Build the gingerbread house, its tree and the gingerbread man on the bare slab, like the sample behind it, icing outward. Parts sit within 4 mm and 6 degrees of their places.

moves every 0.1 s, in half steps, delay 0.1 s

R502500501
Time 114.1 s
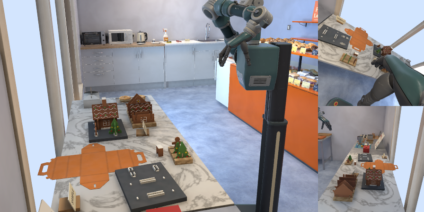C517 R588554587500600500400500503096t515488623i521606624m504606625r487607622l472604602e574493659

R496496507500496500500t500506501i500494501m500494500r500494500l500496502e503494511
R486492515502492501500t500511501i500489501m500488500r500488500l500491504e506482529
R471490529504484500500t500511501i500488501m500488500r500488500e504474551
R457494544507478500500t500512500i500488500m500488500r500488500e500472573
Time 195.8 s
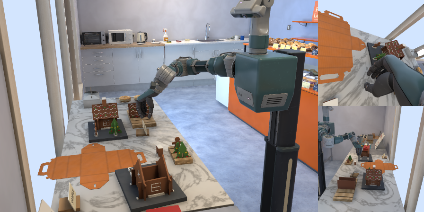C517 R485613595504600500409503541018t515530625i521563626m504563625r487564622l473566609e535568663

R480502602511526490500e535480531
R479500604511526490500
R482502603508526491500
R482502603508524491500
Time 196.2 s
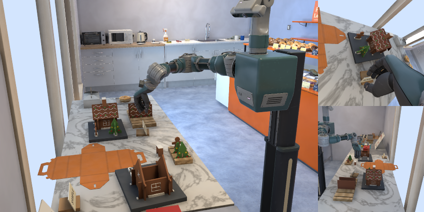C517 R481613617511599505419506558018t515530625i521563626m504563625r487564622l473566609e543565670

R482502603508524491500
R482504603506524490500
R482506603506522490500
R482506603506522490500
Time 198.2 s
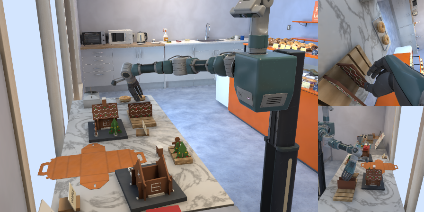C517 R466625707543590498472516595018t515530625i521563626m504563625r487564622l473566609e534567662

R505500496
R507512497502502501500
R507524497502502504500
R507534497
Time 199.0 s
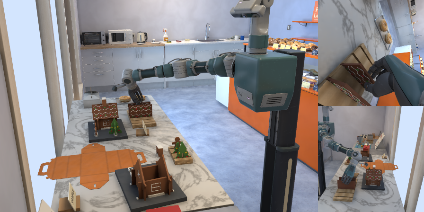C517 R467635706542591499473513595018t515530625i521563626m504563625r487564622l473566609e534571661

hold
hold
R504498498t500504500i500495499m500497500r500496500l500498500
Rt500506500i500493499m500495500r500494500l500496500
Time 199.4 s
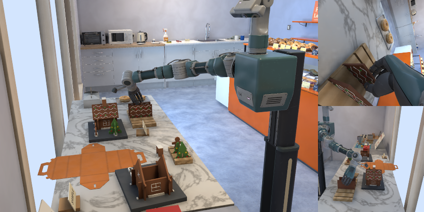C517 R467636707542591499473513595018t515530625i521563626m504563625r487564622l473566609e533572660

Rm500495500r500494500l500495500
Rt500505500i500495500m500495500r500494500l500495500
Rt500505500i500496500m500495500r500494500l500495500
Rt500505500i500496500m500495500r500494500l500495500
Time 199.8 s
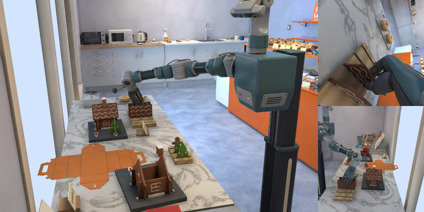C517 R466636707542591499473513595006t515536625i521556625m504557625r487557622l473560609e533572660

Rt500500499i500501500m500495500r500495499l500495500
Rt500505498i499497499m500499499r500496499l500494500
Rt501514495i499493497m500498498
Rt502521492i499490496m500497497
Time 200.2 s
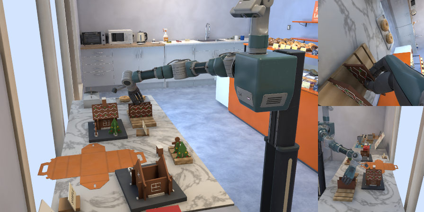C517 R466636707542591499473513595004t515536625i521556626m504554626r487551622l473554609e533572660

R505496496t502522492i499489496r501497499
R505486496m501496498
R507474497r501496498
R505466499
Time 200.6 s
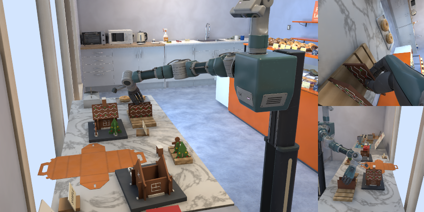C517 R466635706542591499473513595001t516539624i521555626m504554625r487552622l473552609e534571661

R504464498t501520492
R502468497
R505474496i500487494
R504484498
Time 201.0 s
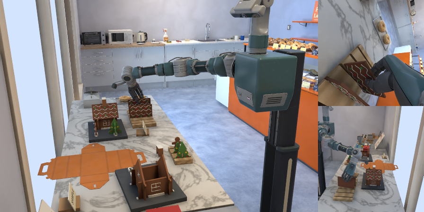C517 R466628706542591499473513595001t516540624i521556626m504554625r487551621l473552609e535569663

R504492498
hold
hold
hold
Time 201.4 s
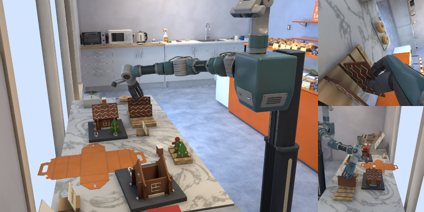C517 R466627706542591499473513595001t516539624i522556625m504554625r487551621l473552609e535568663

hold
hold
R507496497
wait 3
R504482498
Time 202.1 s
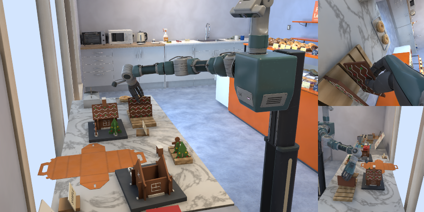C517 R467627706542591499473513595001t516539624i522556625m505554625r487551621l473552609e535568663

R503464495
R505440491499496502500e505474510
R506426483497492501500e512468514
R510424464496480500500t499519492i498487495
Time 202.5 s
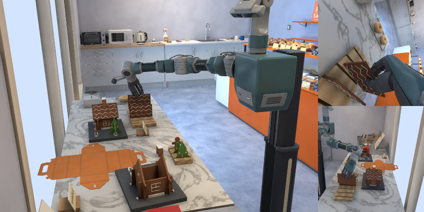C517 R467620706542591499472513595001t516539624i522556625m505554625r487551621l473552609e537565665

R511434443492468498500
R512448435492464498500
R511462432490464497500
R511472432491462495500
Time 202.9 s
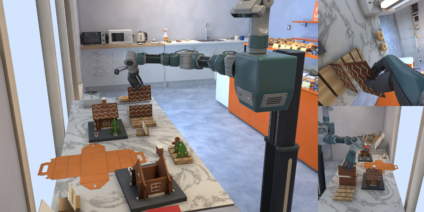C517 R468606696542591504454517587001t516540624i521556626m504554625r487551621l473552609e544560671

R510478434491462495500
R511480432491462495500
R513482433491462495500
R513486433493464496500
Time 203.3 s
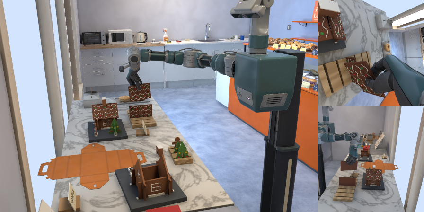C517 R470601682543590511432524569001t516540624i521556626m504554625r487551621l473552609e549559674

R512488430494464494500
R512488430492462493500
R512490430492462493500
R512490430495464492500e496494500
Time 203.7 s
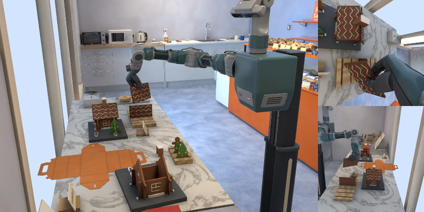C517 R472599666542588520415530543001t516540624i521556626m504554625r487551621l473552609e551559675

R511492427495464492500e493494496
R512494426495462492500e490494497
R512496426495462492500e488498493
R512494426495464492500
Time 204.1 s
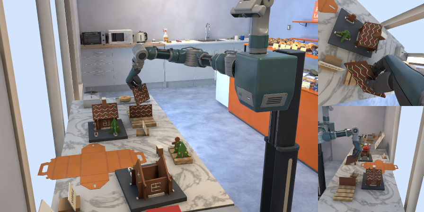C517 R474597651540587530408536518001t516540624i521556626m504554625r487551621l473552609e549558674

R512494426496464491500
R514496427498462492500t499518493i499486495m500497499
R513498424500462493500
R514500422500462493500
